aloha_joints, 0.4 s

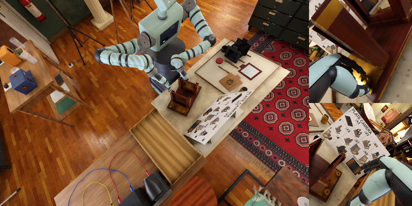R joints 63 119 -33 126 -96 65 -167, 459 -342 291, 0 0 -100, 98 17 0, 81, tips 13 -10 103, 18 89 104, 3 90 105. L joints 86 9 -79 100 77 -125 147, 423 -125 40, 0 1 -100, -100 2 0, 8, tips 8 -26 104, 17 -57 106, 6 -37 59. Torso joints 144. Base. Camera 867 -563 1037, -43 12 -89, 63 75 -20
[1.498, 0.153, -1.374, 1.742, 1.338, -2.186, 2.568, 0.10, 0.008, -0.026, 0.104, 0.017, -0.057, 0.106, 0.006, -0.037, 0.059, 1.097, 2.077, -0.584, 2.198, -1.677, 1.131, -2.923, 1.00, 0.013, -0.010, 0.103, 0.018, 0.089, 0.104, 0.003, 0.090, 0.105, 0.144, 0.000, 0.000, 0.000]

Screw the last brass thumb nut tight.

[1.497, 0.153, -1.374, 1.741, 1.335, -2.184, 2.565, 0.00, 0.003, -0.035, 0.103, 0.023, -0.048, 0.104, 0.006, -0.037, 0.059, 1.096, 2.076, -0.583, 2.198, -1.678, 1.132, -2.923, 1.00, 0.013, -0.010, 0.103, 0.018, 0.089, 0.104, 0.003, 0.090, 0.105, 0.144, 0.000, 0.000, 0.000]
